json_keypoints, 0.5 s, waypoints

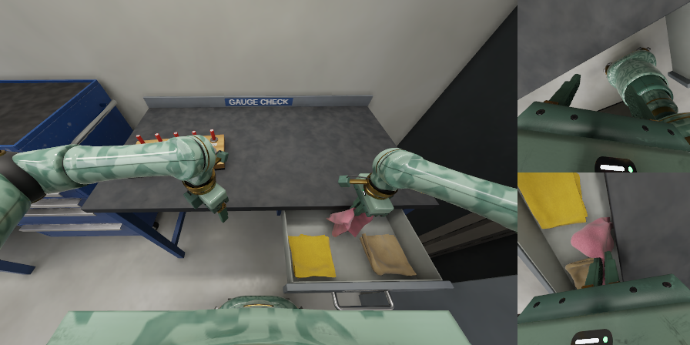R 391 -305 842, -1 0 -100, 100 1 -1, 6. L 373 128 897, -1 0 -100, -65 -76 1, 80. Base. Head 0 52. Camera 150 0 1343, 62 0 -79, 0 -100 0
{"right": {"points": [391.7, -305.0, 962.4, 377.5, -305.0, 842.6, 403.7, -304.8, 842.3]}, "left": {"points": [373.3, 128.6, 1017.4, 340.1, 90.3, 897.6, 405.0, 166.6, 897.1]}, "base": [0.0, 0.0, 0.000], "head": [-0.001, 0.906]}

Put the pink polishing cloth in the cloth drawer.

{"right": {"points": [291.7, -305.3, 897.3, 268.7, -304.4, 778.9, 293.0, -304.3, 776.7]}, "left": {"points": [373.5, 128.8, 1017.3, 340.2, 90.5, 897.5, 405.2, 166.7, 897.0]}}
